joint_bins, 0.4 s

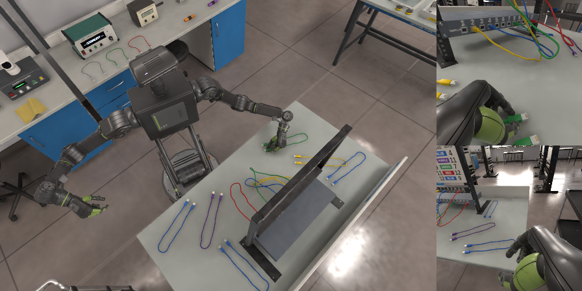R joints -20 63 52 102 112 -91 6, 328 -424 287, -12 63 -77, 98 18 -1, 14, tips 15 26 124, 15 67 125, 6 44 74, -10 40 66, -22 39 60. L joints -6 36 39 73 83 -93 -35, 323 466 14, -11 -63 -77, -98 17 0, 2, tips 16 -34 124, 17 -57 125, 7 -45 63, -10 -42 57, -22 -42 51. Torso joints 449. Base. Camera 859 -54 1322, -47 17 -87, 44 90 -6

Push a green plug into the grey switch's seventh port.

128 128 128 128 128 128 128 38 128 128 128 128 128 128 128 128 128 128 128 128 128 128 128 123 129 135 146 131 125 146 0 128 128 128 128 128 128 128 128 128 128 127 127 128 128 128 128 128 128 128
